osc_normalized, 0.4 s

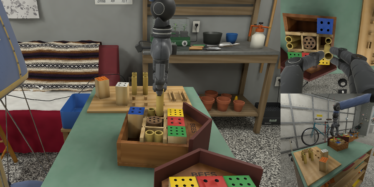R 796 -215 1031, -1 2 -100, 12 99 2, 14, tips 0 -19 175, 15 15 177, -15 20 177. Base. Camera 719 -958 1319, 1 92 -38, 100 -1 0

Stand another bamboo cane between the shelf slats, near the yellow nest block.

[0.005, 0.006, -0.169, 0.000, 0.000, 0.000, 1.00, 0.000, 0.000, 0.000, 0.000, 0.000, 0.000, 0.000, 0.000, 0.000, 0.000, 0.000, 0.000]
